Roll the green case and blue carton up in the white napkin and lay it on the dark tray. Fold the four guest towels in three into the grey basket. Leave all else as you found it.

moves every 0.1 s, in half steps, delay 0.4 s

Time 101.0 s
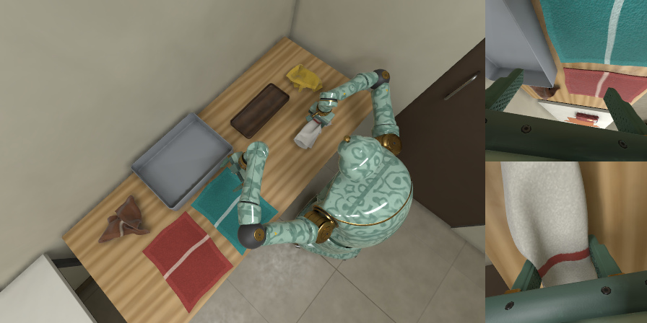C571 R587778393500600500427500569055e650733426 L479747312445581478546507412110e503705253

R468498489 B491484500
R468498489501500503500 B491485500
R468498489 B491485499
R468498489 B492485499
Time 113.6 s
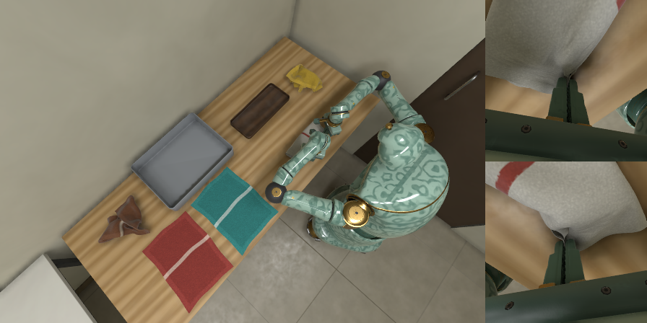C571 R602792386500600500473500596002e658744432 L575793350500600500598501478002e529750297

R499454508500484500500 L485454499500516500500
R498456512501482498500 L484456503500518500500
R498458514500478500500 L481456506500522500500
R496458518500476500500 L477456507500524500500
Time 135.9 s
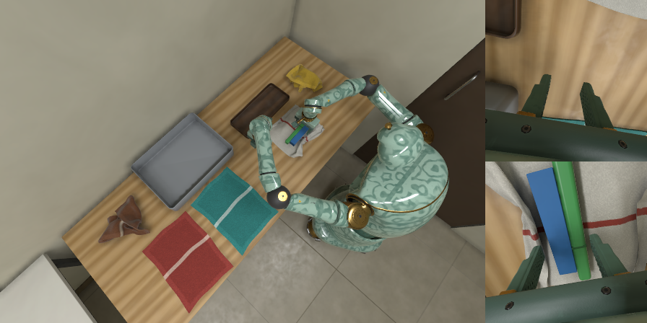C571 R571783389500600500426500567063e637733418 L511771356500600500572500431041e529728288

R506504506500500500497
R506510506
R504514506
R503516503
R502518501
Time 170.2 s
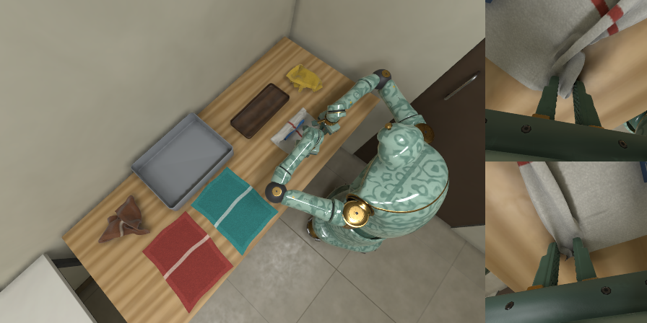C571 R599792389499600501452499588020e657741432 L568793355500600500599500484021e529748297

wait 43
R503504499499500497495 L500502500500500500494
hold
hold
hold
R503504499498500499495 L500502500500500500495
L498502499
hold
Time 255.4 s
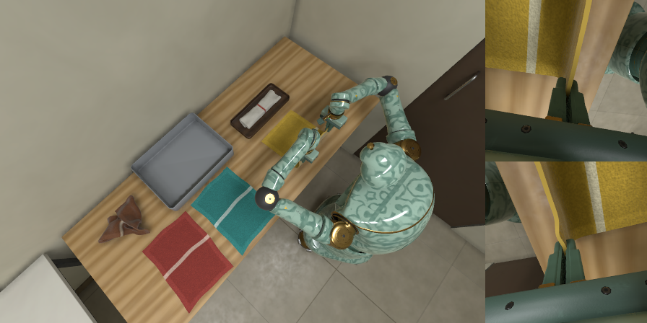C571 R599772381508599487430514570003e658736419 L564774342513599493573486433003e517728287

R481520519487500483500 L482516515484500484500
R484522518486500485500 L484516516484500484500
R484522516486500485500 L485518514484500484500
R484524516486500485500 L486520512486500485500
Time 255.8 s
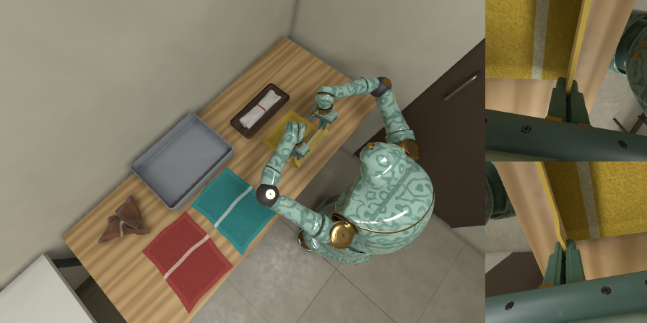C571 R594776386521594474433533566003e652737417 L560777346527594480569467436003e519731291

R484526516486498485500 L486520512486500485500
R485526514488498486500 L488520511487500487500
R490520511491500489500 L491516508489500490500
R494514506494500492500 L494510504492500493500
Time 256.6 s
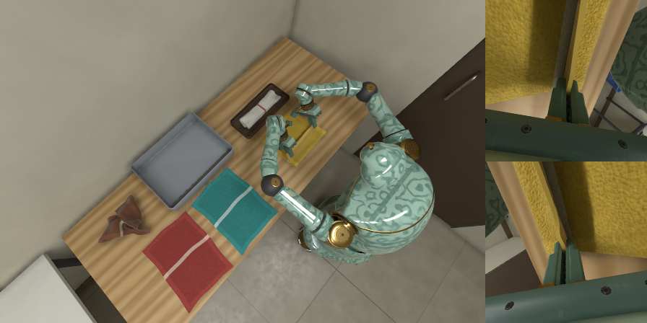C571 R587786393541580456443560556003e637739412 L553786352546580461559440445003e524736302

R503498499 L503498497
R506496496 L504496495
R509494492 L507494492
R511494491 L509494490
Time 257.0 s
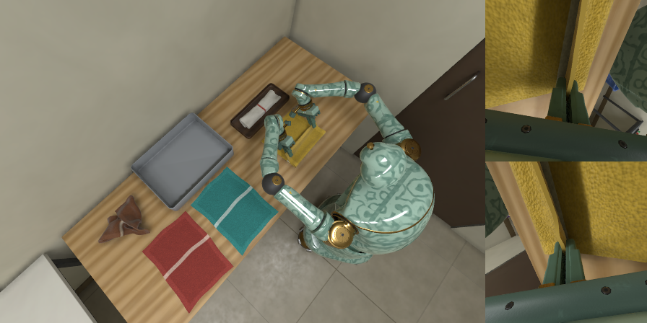C571 R586787393542579455443561555003e635739412 L553787353547579460558439446003e525737303

R509494490 L509494490
R508496494 L507494492
L504496495
R503498499
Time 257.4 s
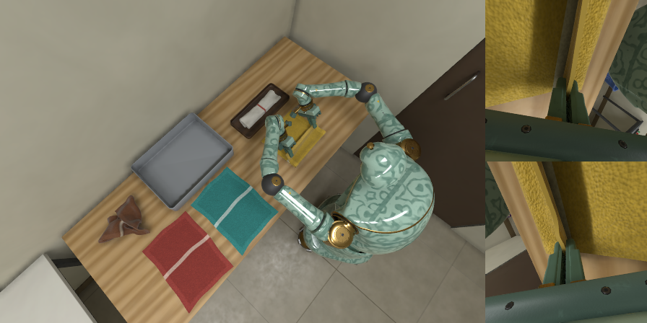C571 R587786392542579456443561555003e636739412 L554786352546579460558439446003e524737303

hold
hold
hold
R501498498500500500517 L501498498500500500517
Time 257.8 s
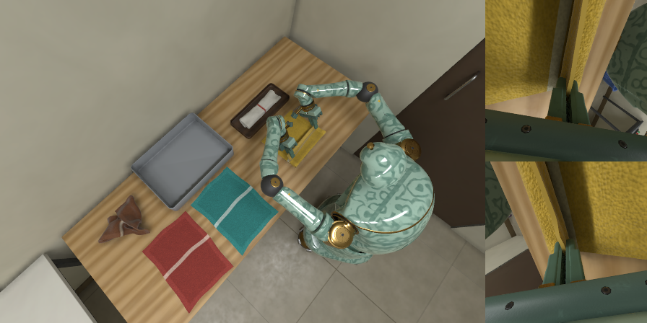C571 R588786391542579455443561555003e638739413 L555785351546579460558439446003e524737301

hold
hold
hold
hold
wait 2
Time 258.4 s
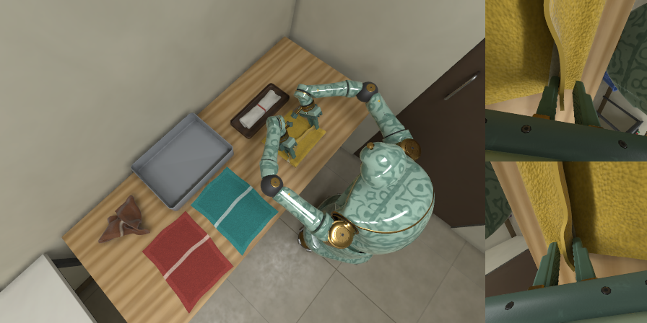C571 R588785391542579455443561555020e638739413 L555785351547579460558439446020e524737301

hold
R496500505 L494500504
R490500511504500501500 L487500513501500503500
R481500519508502502500 L480502521502498507500
R475502524509502505500 L475500525505498510500
R473500525508500507500 L470500526507498511500
R473498525510500509503 L470498526510500509503
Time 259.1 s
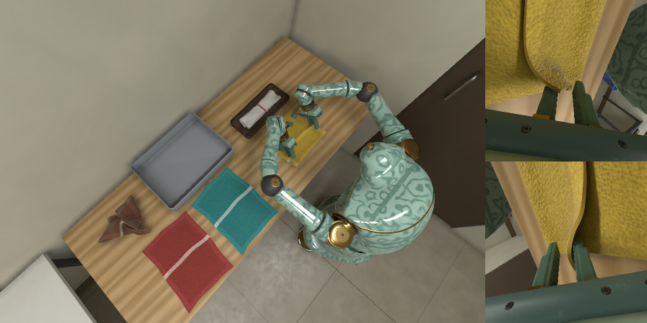C571 R588786392542579455443561555020e637739413 L554786351547579460558439446020e524737302

R473496525513500513500 L472498527511500512500
R472494527514500515503 L470494528514500515503
R467484529516500516500 L467484531515500518500
R465474529517500518507 L466474533519500519507
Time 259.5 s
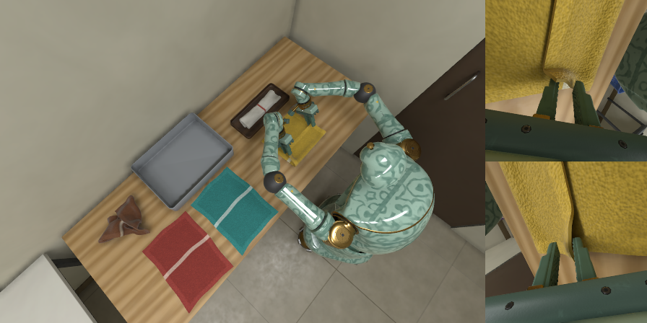C571 R583786396539582459442557559020e634737411 L549786356542583463562444445020e527735305

R463466530520500521500 L463468534520500521500
R462466532522500524505 L461466536522500522505
R460478533522500524500 L459478535522500524500
R459492535522500524504 L459492535522500524504
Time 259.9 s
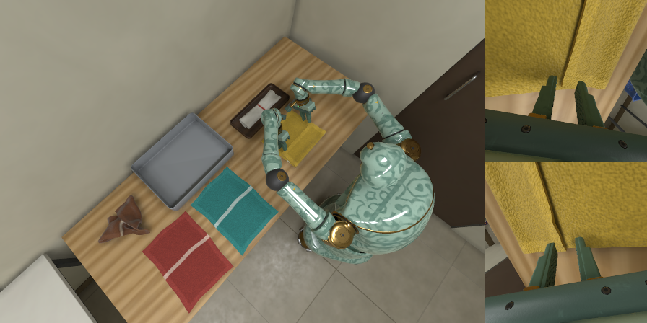C571 R577785402531589467437545564026e632735409 L542785363534589471567455441026e529732307

R457504534522500524500e499518504 L458504537522500522500
R460508533520500521500e497522503 L461506536520500521500
R468510527517502518500e499516504 L467508529517500518500
R477508520513500513500 L479510520513500513500
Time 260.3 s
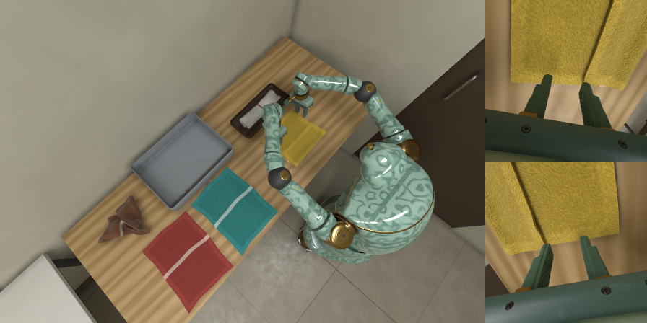C571 R569779409516597481432524569038e631732408 L534779370519597485573476436038e531728307

R489504509506500506500 L489506509
R496500501501500503503 L497500501501500503503
hold
hold
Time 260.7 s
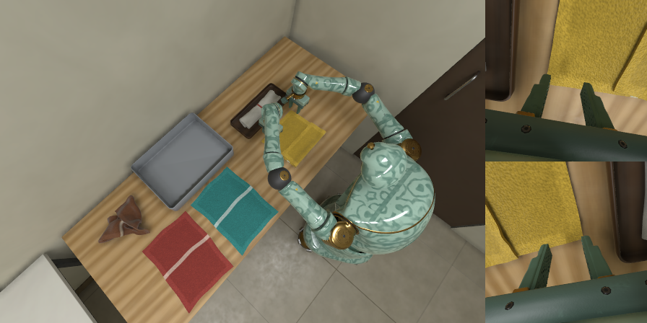C571 R560780416501600495430504571042e631735409 L526780377504600499575496434042e530728306

hold
hold
R500508500499500497500 L498510499499500497500
R498520499497500497500 L494522500497500495500
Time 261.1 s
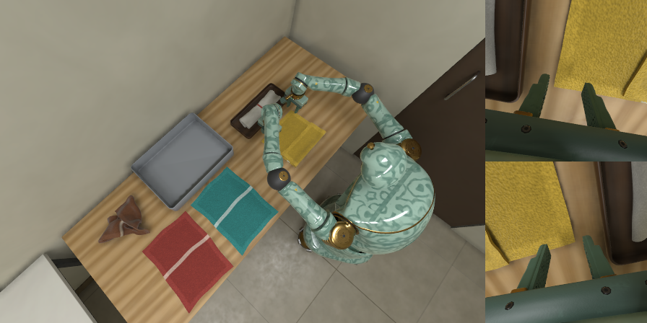C571 R559781417498600498430500572045e631735409 L524781379502600502575500434045e530729306

R494532498496500494500 L491532501496500494500
R492536498496500494500 L491534501496502494500
R494530498496500494500 L493532502495500496500
R498524499497500497500 L496528501497500497500
R501520498497500497500 L500520500497500497500
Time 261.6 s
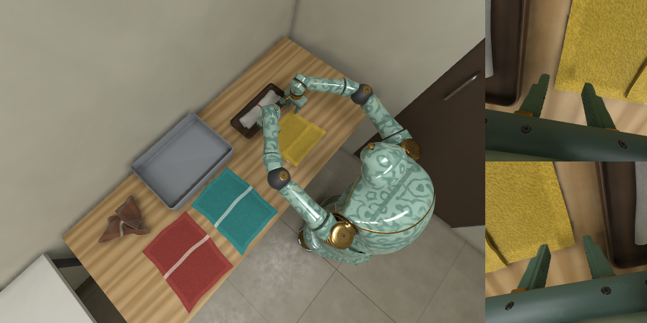C571 R558784417500600496430503571045e630736408 L523784379504600500575497434045e530730307

R501516498 L503516499
R501510498 L503510499
R502506501 L500504500500500500500
L500502500
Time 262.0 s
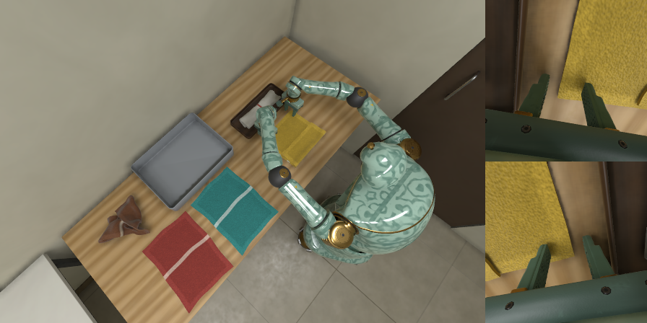C571 R557790417504600493430507571045e626740406 L522791379507600497575493434045e532735310

hold
hold
R503506499498500499494 L501502498500500500493
R503504497498500499488 L503502497500500500488
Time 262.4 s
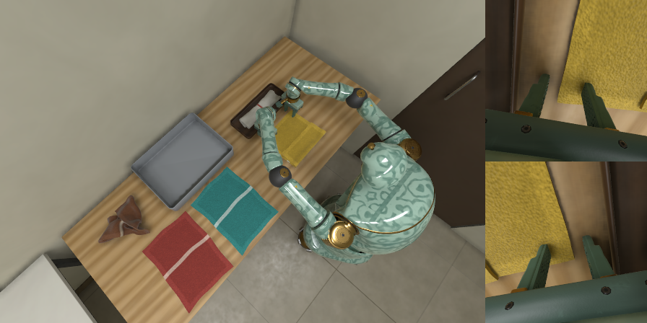C571 R557792417504600493430508571045e625741406 L522793379508600496575491434045e532737311

hold
R506504496500500500494 L503502497500500500494
L506502496
R505502497502500501494 L503502497502500501494
R503502497 L503502497
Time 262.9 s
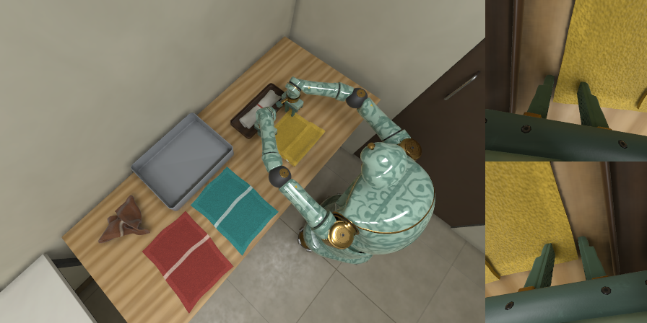C571 R557792417504600492430508571033e626741406 L522793379508600496575492434033e532736310

R503504497502500501495 L503502497502500501495
R503502497 L503502497
R503502497501500503494 L503502497501500503494
R504502495 L503502497
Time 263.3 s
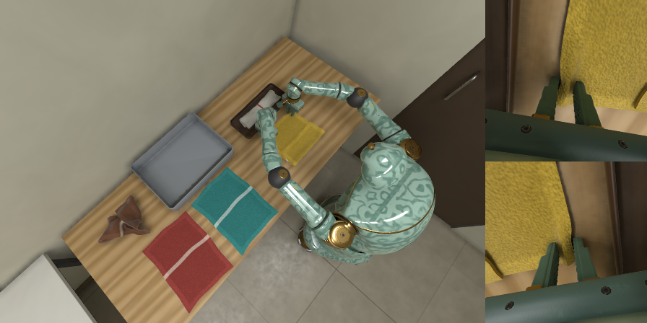C571 R558792417504600493430508571021e627741407 L523793378507600497575492434021e531736310

R503504497501500503497 L503504497501500503497
R505504497
R505504497502500501500 L501504496501500503500
R505504497502500501500 L504502495501500503500
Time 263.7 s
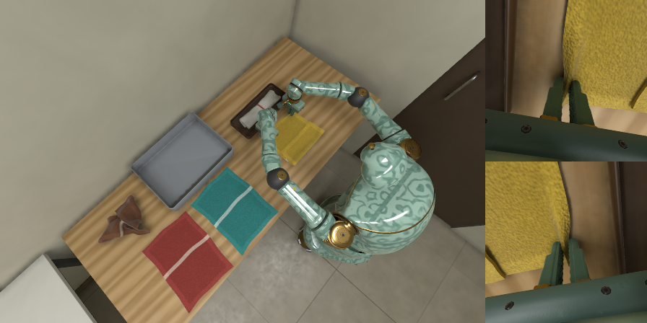C571 R558792416503600494430506571010e628741408 L523793378507600498575493434010e530736308

R503502497501500503500
R503504497 L503504497502500501500
L501502498
hold
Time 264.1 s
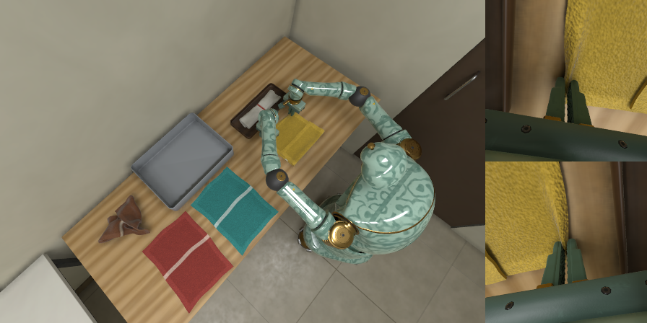C571 R559792416502600495430505571006e630741409 L524793378505600499575495434005e529736307

hold
R503494497502500501500 L503494497499500502500
R506482496503500503500 L506482494501500503500
R511470491504500506500 L509468490504500506500
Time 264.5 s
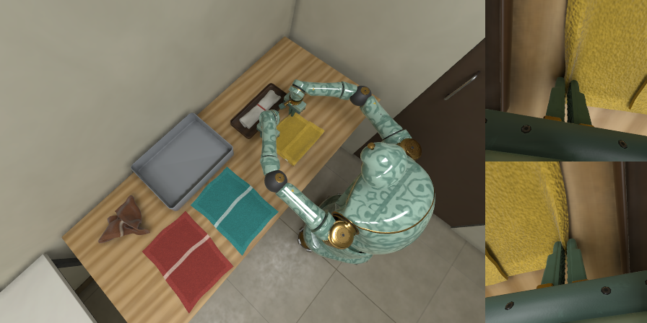C571 R559792415500600496430503571006e631741409 L524793377504600500575497434005e527735306

R513460487506500506500 L513460487506500506500
R515458486508502507500 L514458483508500507500e483482474
R516462484508502509500 L516462482508500509500
R518464483508500509500 L518462483508500509500
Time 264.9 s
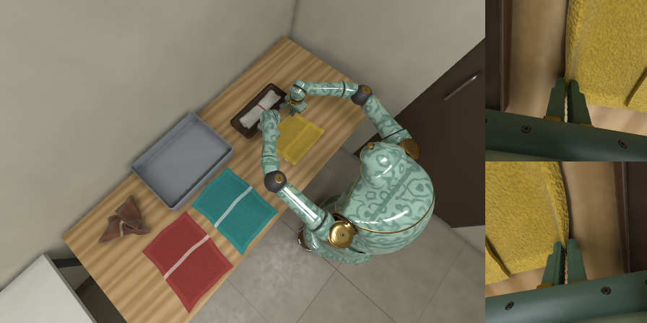C571 R560790415499600497430502571005e632741410 L525791377503600501575498434005e527734305

R521464482510500509500 L521462482510500509500
R523466480511500512500 L522466478511500512500
R524470478511500512500 L523472476511500512500
R526476477511500512500 L526478477511500512500
